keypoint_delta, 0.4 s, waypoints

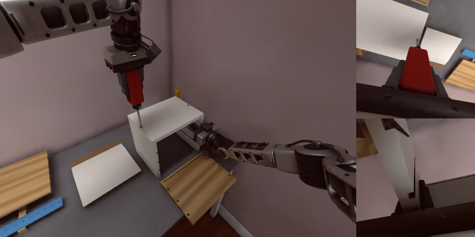R 59 451 558, -64 -3 77, -77 -1 -64, 15. L -138 207 425, -11 99 13, -73 1 -69, 42. Base. Head -10 38. Camera 1352, 0 61 79, 100 0 0

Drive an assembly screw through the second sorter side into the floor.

R500498502487505488510504507 L501481499506499507491500493 B500500500
